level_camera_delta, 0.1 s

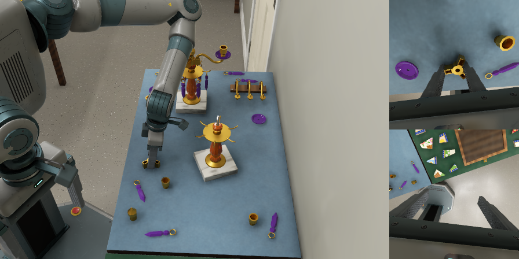R -258 641 383, 0 100 0, -50 0 -87, 128. L -146 1055 903, -17 99 0, 3 0 -100, 46. Base. Camera 1821, 0 71 71, 100 0 0

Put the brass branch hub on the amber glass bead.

R500500500 L500490500500500500492 B500500500
